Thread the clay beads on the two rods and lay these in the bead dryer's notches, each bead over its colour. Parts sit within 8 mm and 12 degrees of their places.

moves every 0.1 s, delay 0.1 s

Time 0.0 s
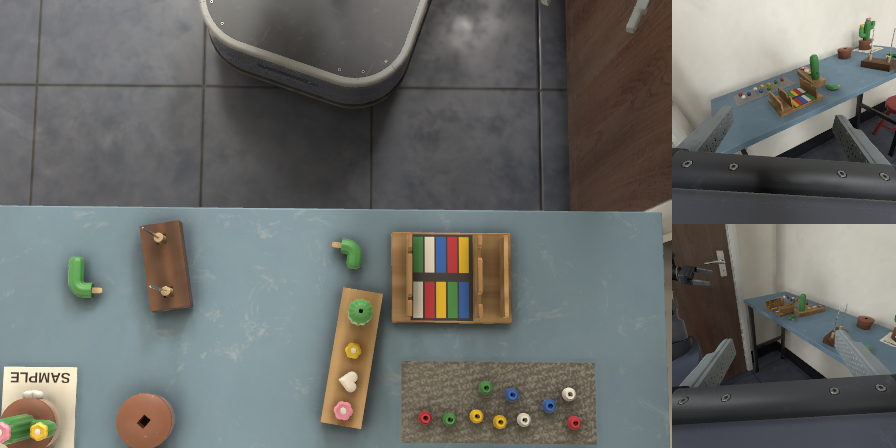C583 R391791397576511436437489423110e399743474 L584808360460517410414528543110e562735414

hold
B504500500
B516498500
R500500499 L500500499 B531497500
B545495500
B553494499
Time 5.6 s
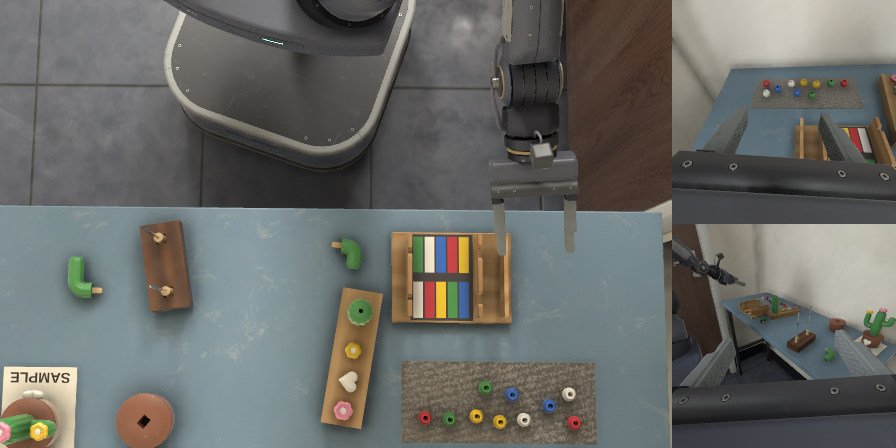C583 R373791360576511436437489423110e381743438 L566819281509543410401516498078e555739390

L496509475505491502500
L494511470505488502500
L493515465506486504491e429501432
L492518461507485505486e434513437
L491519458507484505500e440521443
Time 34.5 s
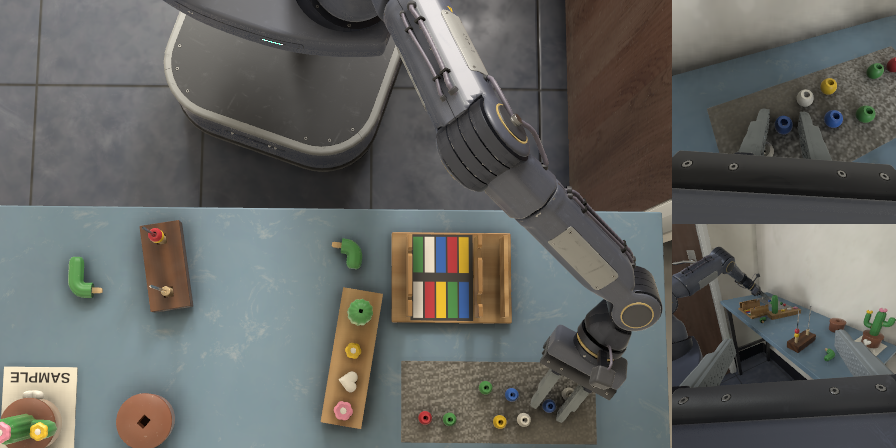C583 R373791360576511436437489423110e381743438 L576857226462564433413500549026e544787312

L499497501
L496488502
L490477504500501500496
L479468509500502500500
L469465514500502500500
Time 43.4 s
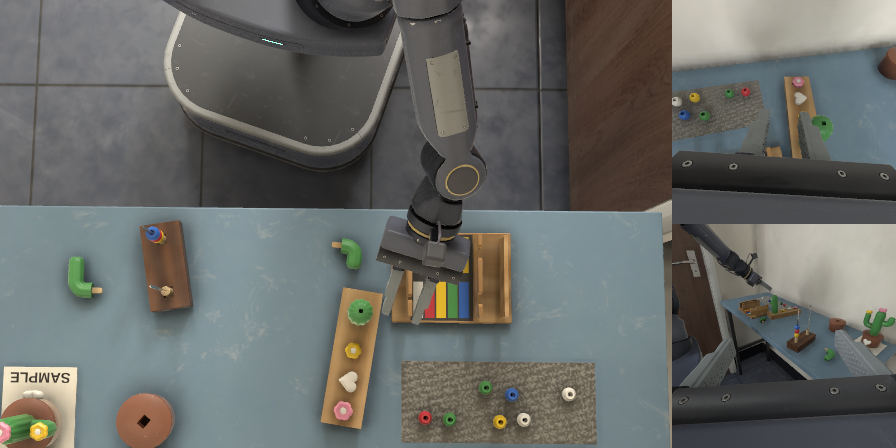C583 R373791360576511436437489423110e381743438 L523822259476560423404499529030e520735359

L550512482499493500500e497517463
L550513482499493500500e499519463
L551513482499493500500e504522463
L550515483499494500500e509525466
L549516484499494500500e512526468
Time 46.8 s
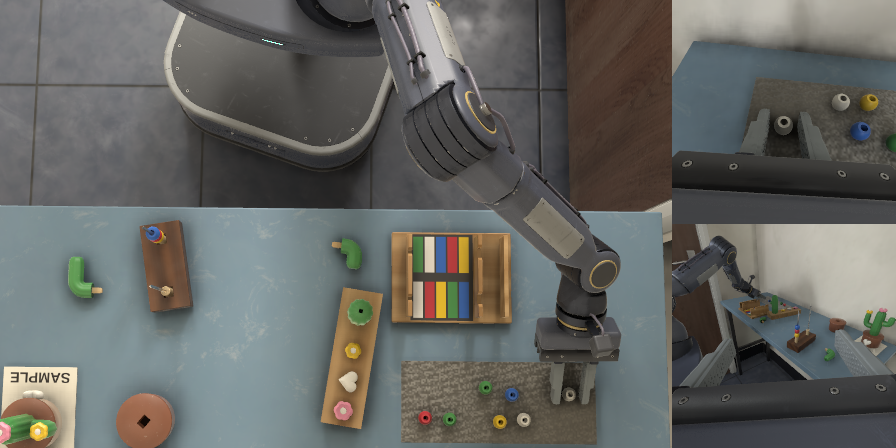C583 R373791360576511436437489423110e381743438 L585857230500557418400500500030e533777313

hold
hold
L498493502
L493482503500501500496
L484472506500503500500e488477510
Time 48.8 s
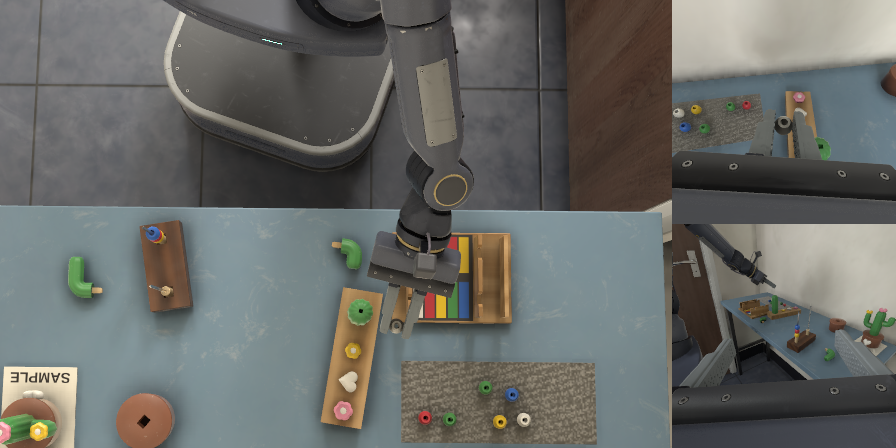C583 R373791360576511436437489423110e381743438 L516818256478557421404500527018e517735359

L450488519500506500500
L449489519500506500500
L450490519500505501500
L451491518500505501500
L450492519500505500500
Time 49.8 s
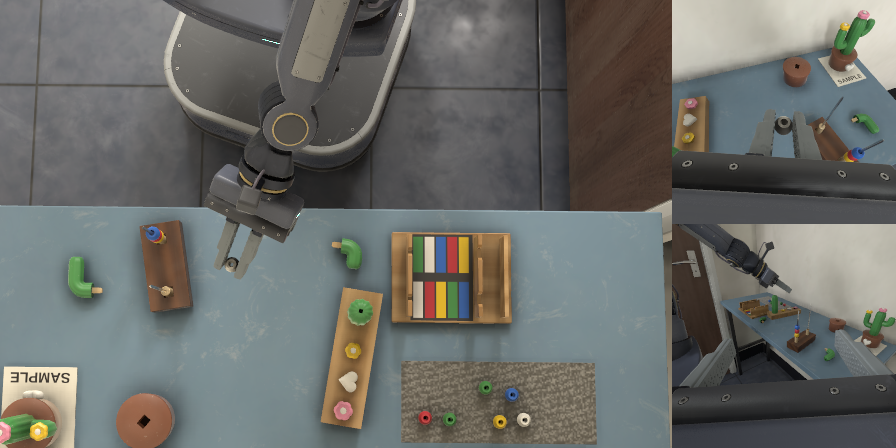C583 R372791360576511436437489423110e381743438 L461810276463557426411500545018e510731377

L450499519499505501500
L450500519499505500500
L455501517500505500500
L466502514500504500500
L479502509500503500500
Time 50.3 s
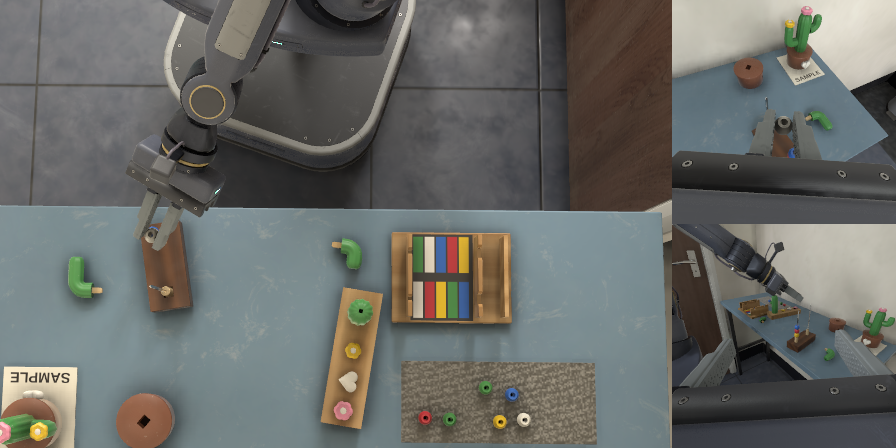C583 R372791360576511436437489423110e381743438 L435810286457557430415500552018e497733382

L491501505
hold
hold
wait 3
L503499500
hold
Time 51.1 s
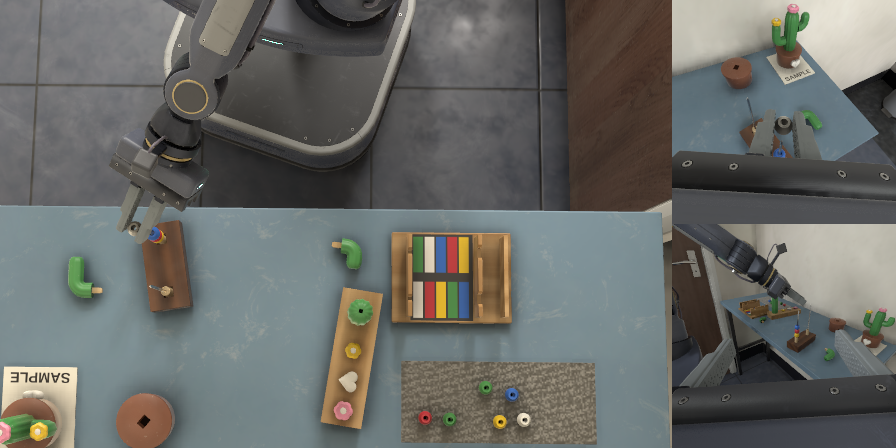C583 R372791360576511436437489423110e381743438 L431811288456557431416501554018e494733382

hold
hold
L502505503
L503510506
L503511506
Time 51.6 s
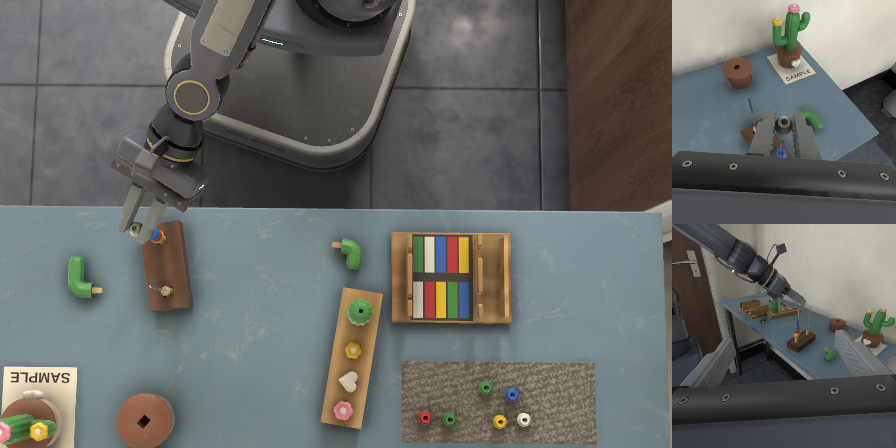C583 R372791360576511436437489423110e381743438 L432812288456557431416501554018e493734383

L502509503
L502508500
L501507500
L501508501
L501511501
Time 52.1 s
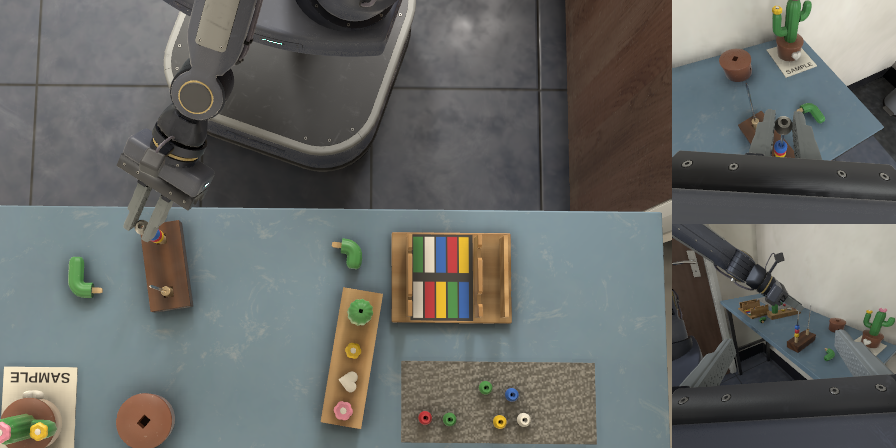C583 R372791360576511436437489423110e381743438 L432817289456557431416501554018e483737388

L501519500
L501526500
L502526500
L502522501500500501513
L502513501
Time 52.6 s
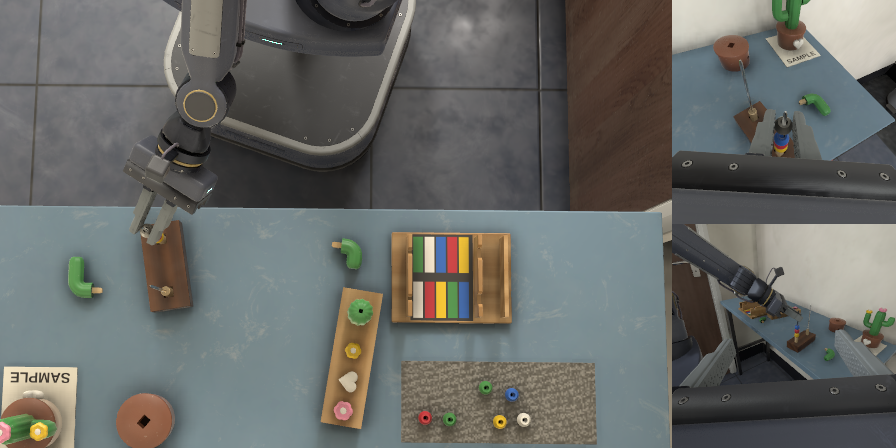C583 R372791360576511436437489423110e381743438 L432828289456557430416501554018e467747391

L501504501500500500500
hold
hold
hold
L501499500
hold
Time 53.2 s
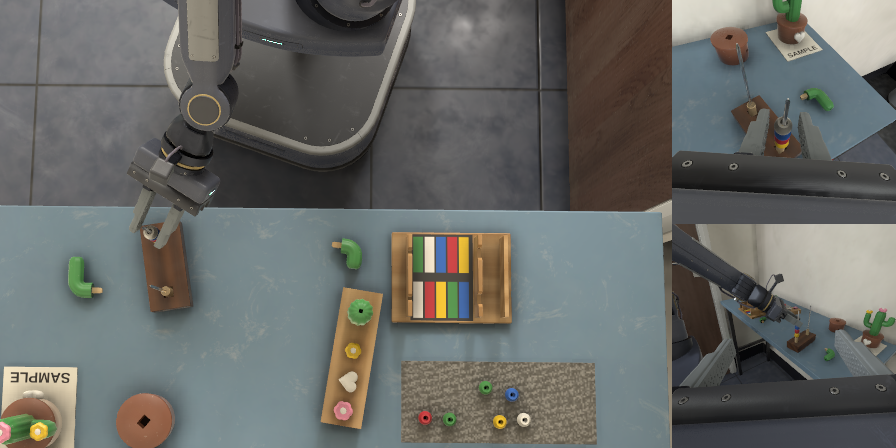C583 R372791360576511436437489423110e381743438 L432831289456557431416500554031e463750392

hold
hold
L507489505500499500500
L515477509501498499500
L528470509502497499500
L539470505503496499500
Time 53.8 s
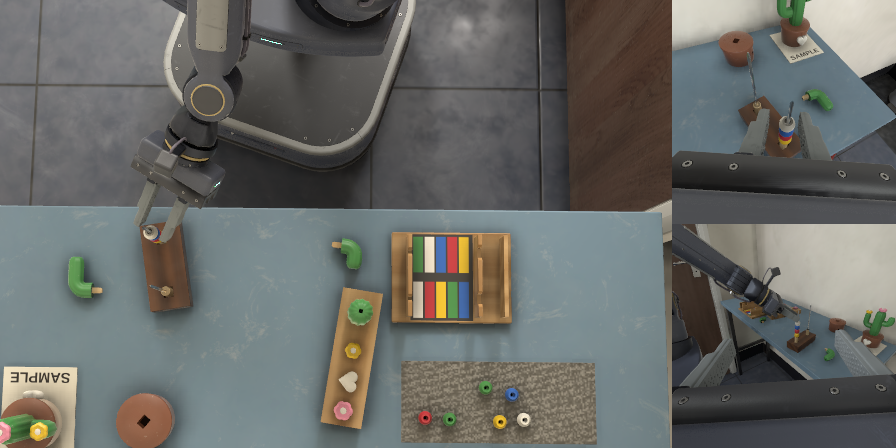C583 R372791360576511436437489423110e381743438 L436825291457558430415500552031e470745393

L547475499503496499500
L552481493502496499500
L553487488502495498500
L553491486503495498500
L553495484503496499500
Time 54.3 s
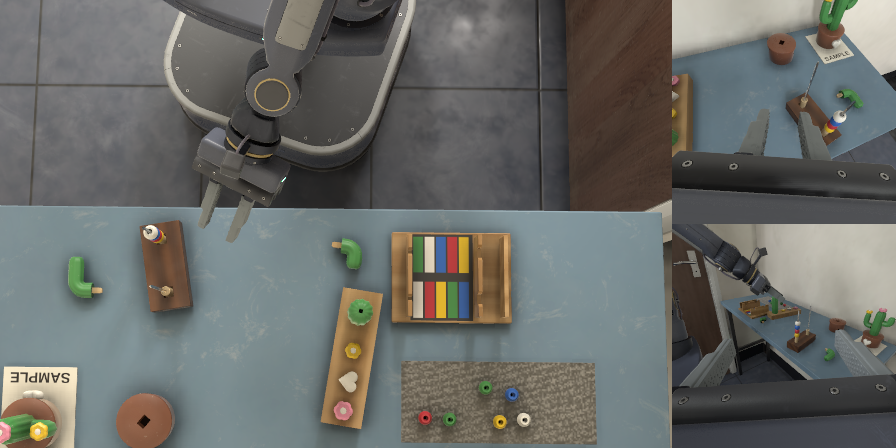C583 R372791360576511436437489423110e381743438 L462814288464562430411500546031e508730385

L555498482502496500500
L552500481502496499500
L550502480503496499500
L549504480503496499500
L546505480502496499500
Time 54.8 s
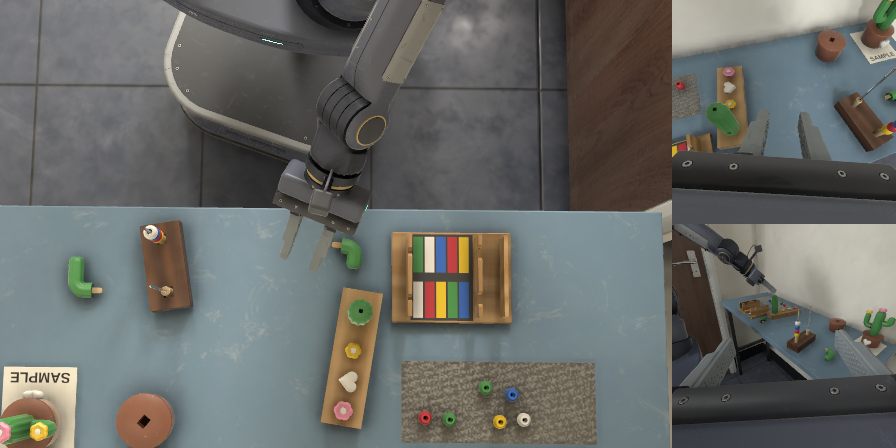C583 R373791360576511436437489423110e381743438 L489815277470566431408499539031e538733375

L536505485501497499500
L524504490501498499500
L515503493
L514503494501499499500
L514503495
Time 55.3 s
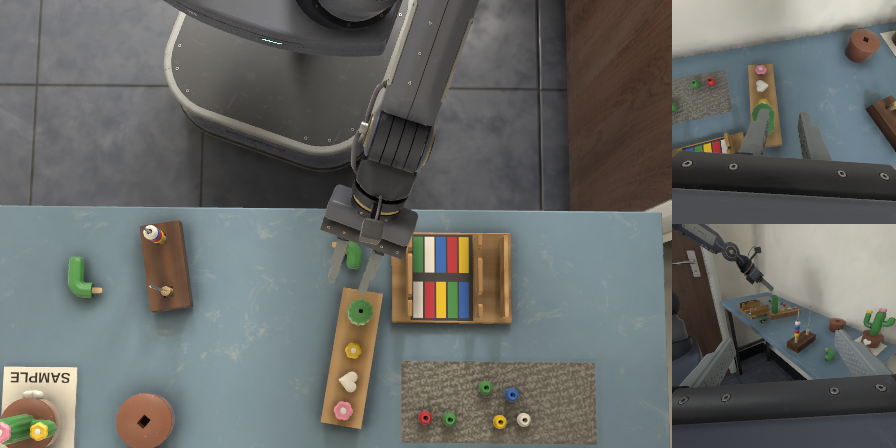C583 R373791360576511436437489423110e381743438 L503817271474568431406500535031e540734373

L514502495501499500500
L514502494
L514503494500499500500
L516504493501499500500
L518504492501499500500
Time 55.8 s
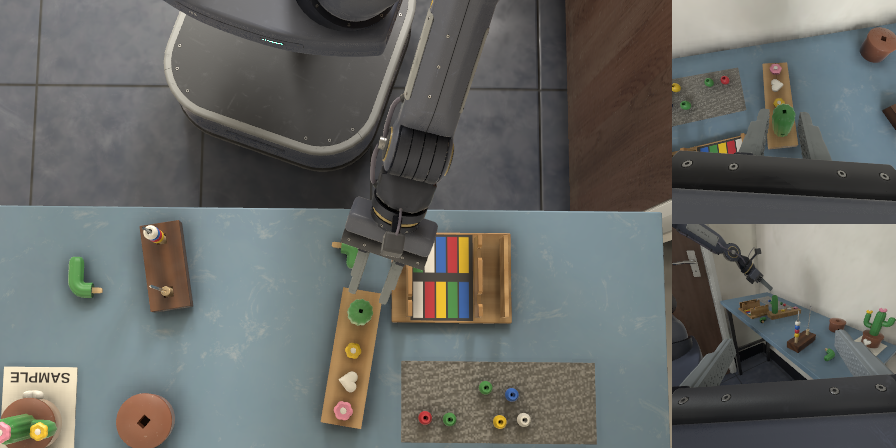C583 R373791360576511436437489423110e381743438 L510818267476569432406501533031e543736371

L520505491501498500500
L520504491
L521505491501499500500
L532510485502497500500
L540515479502496500500e524517481
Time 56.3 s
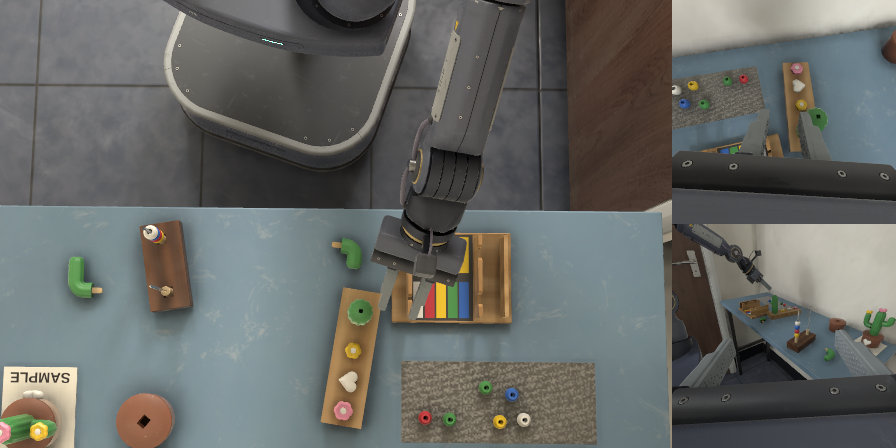C583 R373791360576511436437489423110e381743438 L521821262479571433405500531031e549739367

L544518475502496500500e530522479
L545520475503496499500e531526479
L542523475503496499500e530530478
L540526475502496499500e530534478
L536530474502496499500e525535476
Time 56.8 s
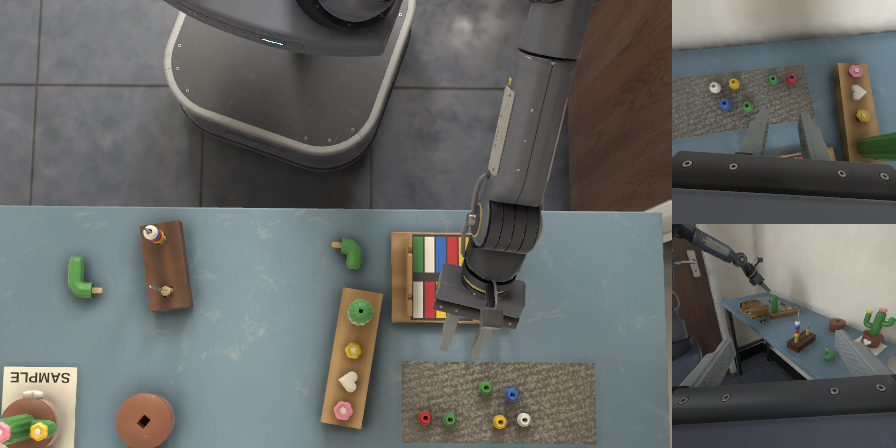C583 R373791360576511436437489423110e381743438 L543833247484575435403500524031e563751355

L530534475502496499500
L519533480502496500500
L509527487501497500500
L503515494
hold
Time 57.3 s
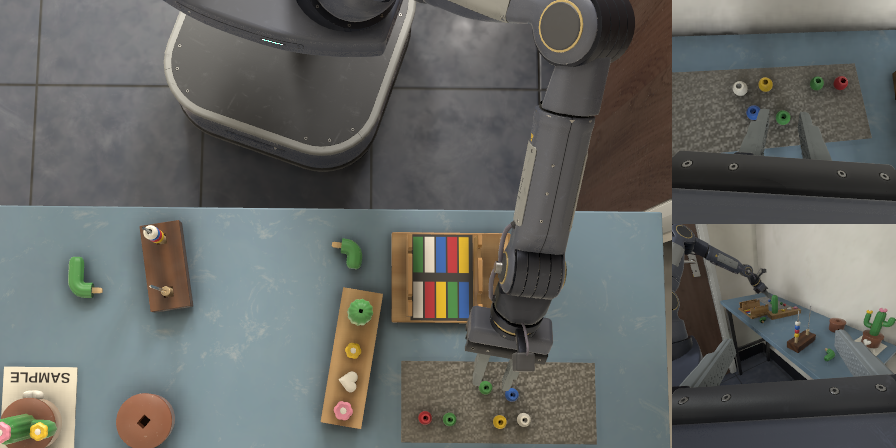C583 R373791360576511436437489423110e381743438 L554849237488577437402499518031e571767343

hold
L500498501
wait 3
L499498501
hold
hold
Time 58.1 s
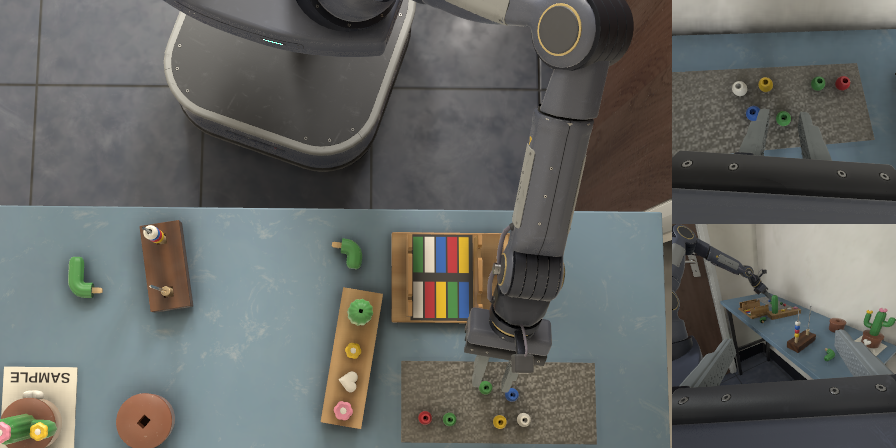C583 R373791360576511436437489423110e381743438 L554849236488577437402500518031e571767342

hold
L499508497501500500500
L499516494
L499518493
L499514495
